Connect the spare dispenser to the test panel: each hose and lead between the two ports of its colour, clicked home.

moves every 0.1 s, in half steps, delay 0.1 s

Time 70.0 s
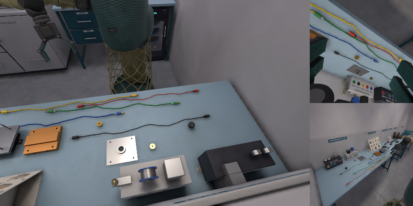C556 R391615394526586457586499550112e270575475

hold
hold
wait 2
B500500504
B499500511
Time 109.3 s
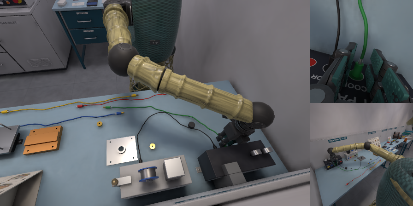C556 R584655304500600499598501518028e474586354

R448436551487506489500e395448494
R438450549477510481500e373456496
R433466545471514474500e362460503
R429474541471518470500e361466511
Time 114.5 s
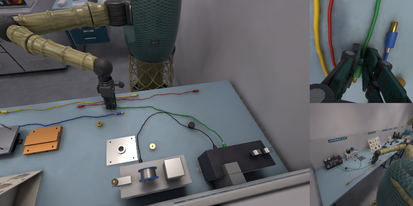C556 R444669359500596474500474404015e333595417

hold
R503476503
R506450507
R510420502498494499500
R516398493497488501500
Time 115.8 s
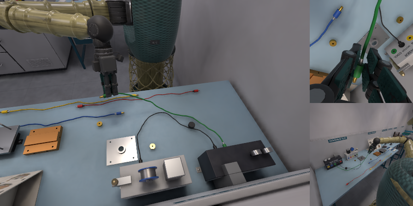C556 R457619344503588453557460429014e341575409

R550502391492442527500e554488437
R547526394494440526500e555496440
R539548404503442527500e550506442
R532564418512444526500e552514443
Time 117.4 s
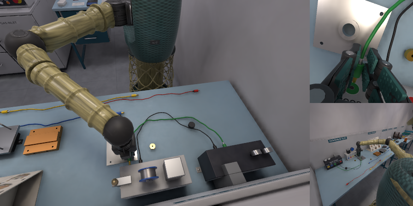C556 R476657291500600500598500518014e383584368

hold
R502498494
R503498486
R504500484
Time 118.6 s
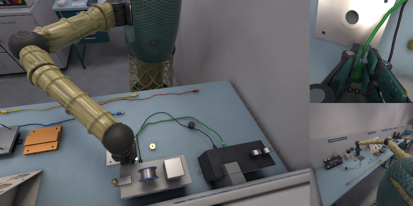C556 R477657285500600501598500518014e388584365

R506500474e508510495
R504500472494500498500e508504495
R506500474e505500498
R504500472492500499500
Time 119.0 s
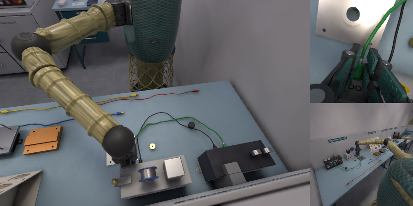C556 R477657284500600501598500518014e390585364

R504500474
R502500484492500499500
R500500494494500500500
R501500498
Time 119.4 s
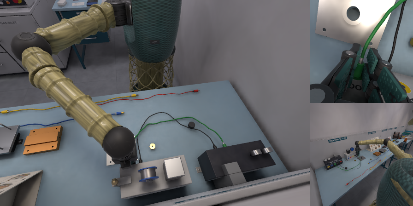C556 R477657284500600501598500518014e390585364

R502500501496500499500
R502500501
hold
hold
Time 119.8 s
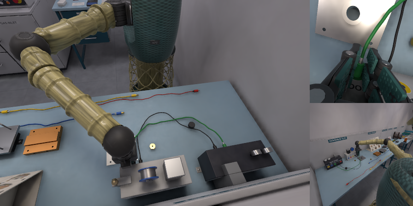C556 R477657284500600500598500518014e389584365

R502500501500500500513
hold
hold
hold
R499492508
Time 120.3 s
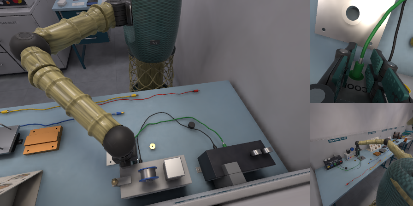C556 R477657284500600500598500518028e389584365

R497478518
R492462533498498499500e469486518
R487452551496496500500e455482528
R482454564485488501522e437478540
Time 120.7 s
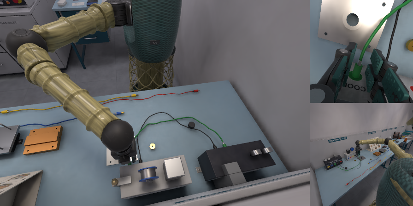C556 R476652288500600499598500518028e386582367

R477458571471474502500e421472555
R475466570463462503500e416478562
R478474564461454506500e421490562
R479484560464450510500e430496559
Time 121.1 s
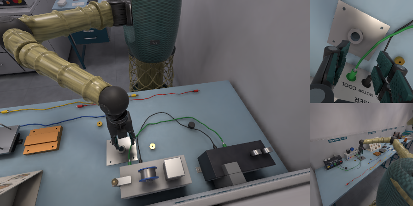C556 R471643302500598479593507535049e369577378

R478490558465448512500e435504559
R476490562470446516500e439504558
R474494569481444523500e447502555
R470498572491444529500e455496551
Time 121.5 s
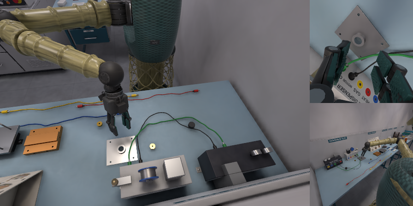C556 R466640316504589454571529564050e354577392

R469500574503446531500e466492543
R469504576513448533500e474492535
R469508574518448532500e478492530
R468518573517446528500e474502535
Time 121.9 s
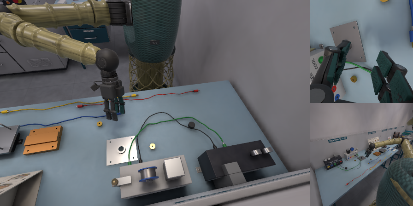C556 R459641333503589455530542586050e346576402

R466530577516448519500e463518546
R470544568515458512500
R476560545509472504500
R488562519506484500500
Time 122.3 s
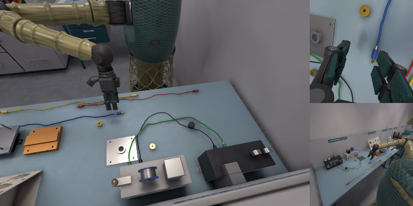C556 R452647349504594466490534593050e338579411

R497548503
R501528496
R501510498
R500500500
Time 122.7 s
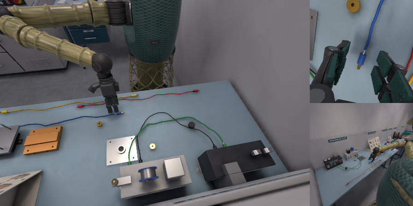C556 R450658351506595469483532593050e337583413

hold
hold
R501516498500500500472
R501532498500502500500e503516493
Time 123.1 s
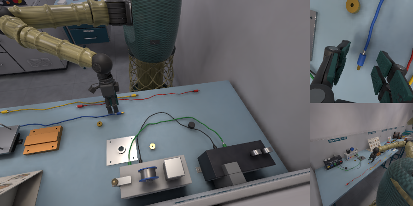C556 R450658351506595469483532593050e337583413

R501540496e507520488
R500540494
R501532492
R502520494
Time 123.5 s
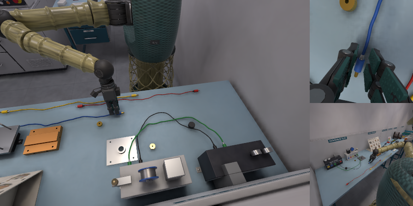C556 R450666349505595469484532593022e338586411

R503508497
hold
R500502500500500500478
hold
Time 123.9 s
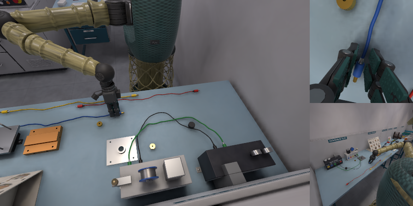C556 R450669349506595469484532593021e338587410

hold
hold
hold
hold
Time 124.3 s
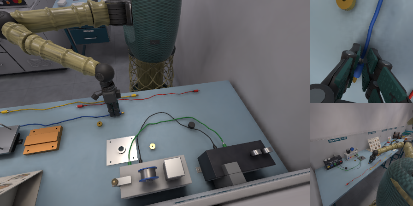C556 R450669349506595469484532593014e338587410

R506478507
R511452515499502502500
R528426522497502501500e509474493
R546410524496504500500
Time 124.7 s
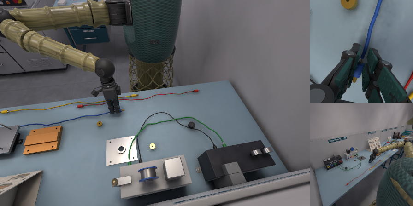C556 R452662351505595468484532593014e338585410

R564404522493508497500
R577404523491512495500
R584406521494516489500e552446454
R591412520494518483500e554452454
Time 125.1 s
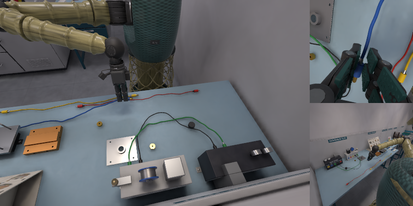C556 R467641356505592462492538592014e345574403

R600426519496520477500e562452451
R609438518499524474500e570452446
R616450515500526472500e580458441
R621460514499528470500e586466439
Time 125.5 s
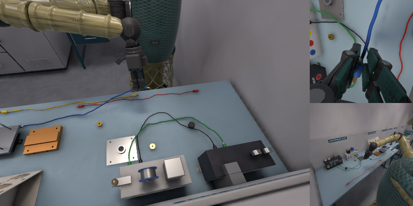C556 R489625360514590459515539591014e359563392

R623470515503528469500e595474438
R625480516511528472500e601480438
R628490513514530473500e605486438
R629496511514530473500e610494442
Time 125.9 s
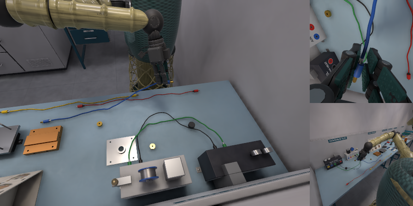C556 R517619364524588459542529586014e381555378

R628500506514530473500e611502446
R627504499514532473500e611510450
R626508489516532476500e612514455
R626510478515532478500e609522461
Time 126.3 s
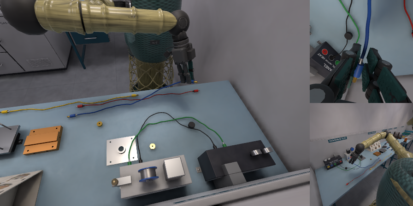C556 R545619365531587463566509575014e406555366

R622512461515534478500e603528467
R613516447514534480500e592534471
R601520427512534481500e580538475
R589526414511534483500e574544479
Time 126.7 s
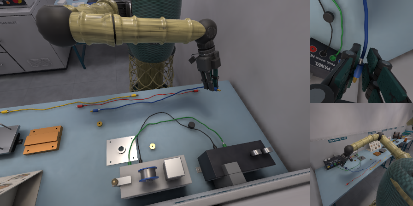C556 R571622356534587465582490556014e430560358

R577534405514532491500e573542483
R567544404518530498500e578542487
R554554414525524512500e587544491
R541566428533520526500e600546496
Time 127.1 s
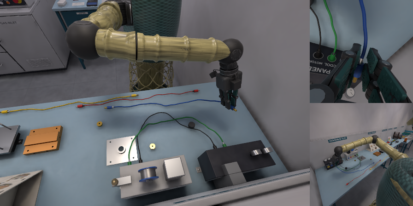C556 R587630336530591469592481533014e447569354

R525582441537516531500e603554499
R515592450535512533500e602564503
R509590448527508525500e583562506
R509576443517504517500e572556508
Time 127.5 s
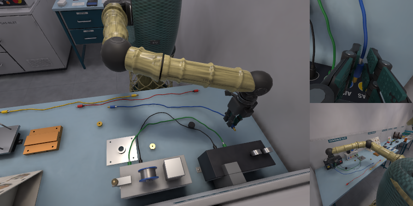C556 R593648324506600494598496519014e470581354

R506548446
R504522456501500503500
R501506475
R499502491498500499500
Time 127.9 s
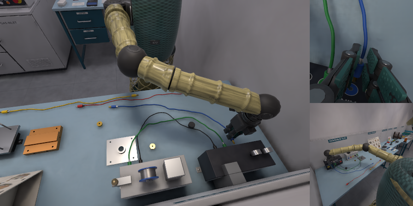C556 R594657313500600501598500518014e482589356

hold
hold
R499500491
R500500483
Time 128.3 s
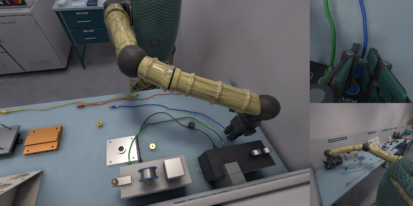C556 R594657313500600500598500518014e482589356

R502500484
R502500488
R502500488
R502500488
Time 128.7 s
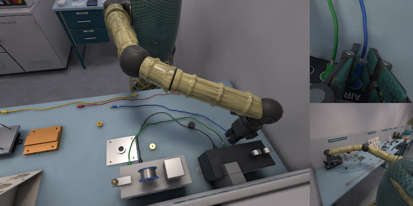C556 R595657309500600500598500518014e484590356

R502500488
R503502486e506510502
R502502484
R503502480
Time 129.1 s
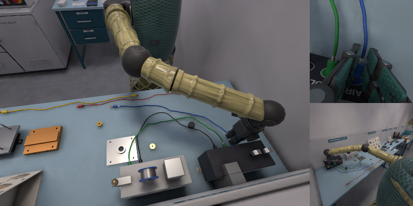C556 R595657307500600500598500518014e486591357

R504502478496500499500
R504502474
R506502468493500497500
R507502466
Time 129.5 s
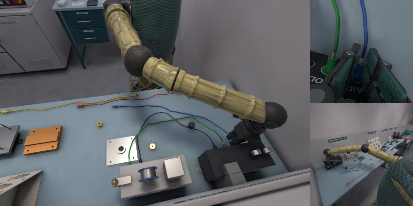C556 R595657306500600501598500517014e488591357

R504502472
R504502474
R503502482
R501502492494498498500
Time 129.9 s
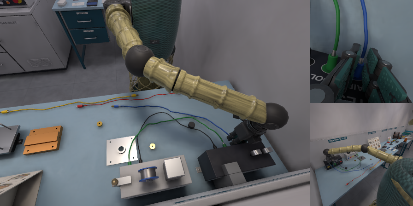C556 R596657305499600501598501517014e489591358

R500502496496498499500
R500502500e491504496
hold
hold
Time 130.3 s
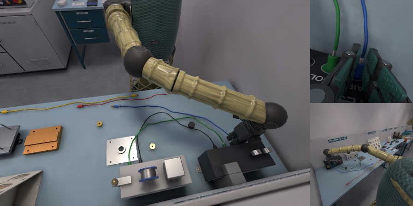C556 R596657305500600500598500518014e487591357

R500500500500500500513
hold
hold
hold
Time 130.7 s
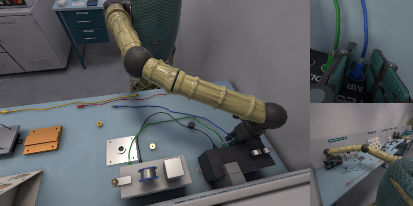C556 R596657305500600500598500518027e487591357

R499496502
R495482513
R488462525498500499522
R473444541495502496500e439460487
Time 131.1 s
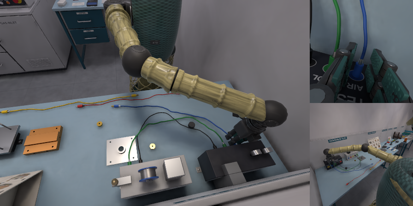C556 R595655307500600499598500518028e486590357

R457434552491504490500e407454481
R442444551483508483500e376452482
R435458546475512475500e361456487
R430470542473516470500e357464494
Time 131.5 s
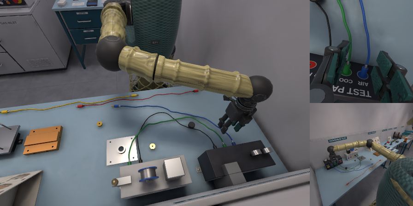C556 R585642318510599488599492514050e466580353

R427476540474520468500e360470502
R418482539475526469500e366480509
R410488540482532469500e373492513
R398494542493538474500e382502517
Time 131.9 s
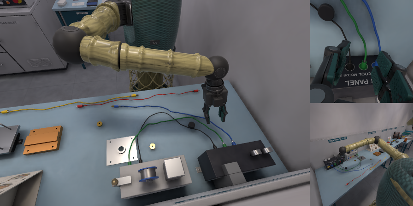C556 R568637327528589464596470500050e436573354

R389498543505544481500e387504521
R387500542513546483500e396508525
R387500542514546486500e401508529
R385502544514546486500e399510534
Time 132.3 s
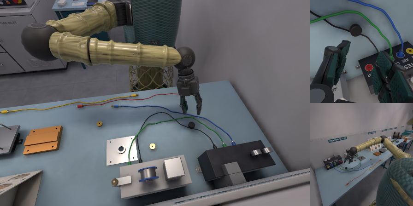C556 R543636336529586457584456469050e410574359

R385502544514546486500e401512539
R385500544513546488500e402512544
R385500544511546489500e404510549
R384502541511548489500e402512555
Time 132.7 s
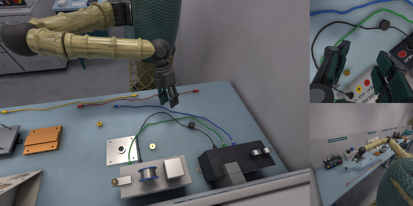C556 R518637346524587456563452439050e387576368

R384502541511548489500e402514561
R385502542512546490500e406514567
R385502544516546493500e413510571
R387508542527544502500e423506567
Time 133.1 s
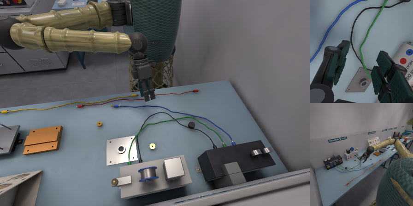C556 R495637355518588455536452420050e365579381

R388516541538540508500e431510563
R388528534533534508500e436518567
R393544528521528508500e434530571
R414564516510518506500e447540559
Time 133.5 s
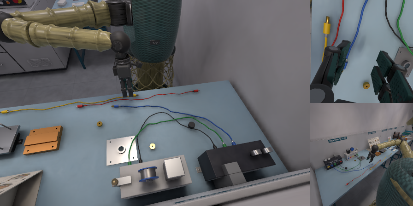C556 R467642365504596473508472404050e348582397

R441574503503510503500e462544543
R468566494501506503500
R488548493
R498526495
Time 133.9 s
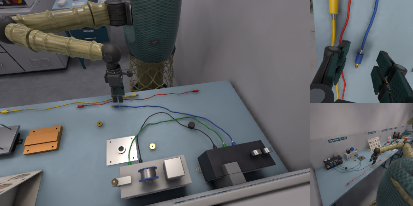C556 R456656365501597475501475403050e339591408

hold
hold
hold
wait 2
R502514494500498500472
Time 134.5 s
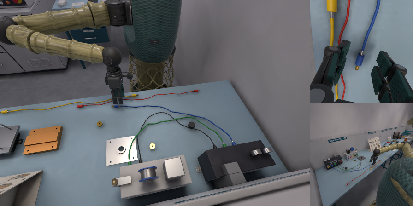C556 R456658365500597475501475403050e339592408

R500530489
R499538487
R500540489
R501532492
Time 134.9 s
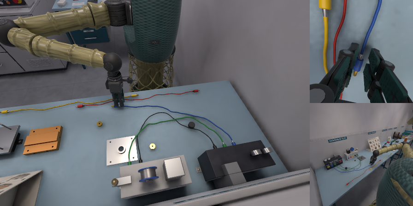C556 R456665362501597475502475403022e339594407

R500520494
R501510498
hold
hold
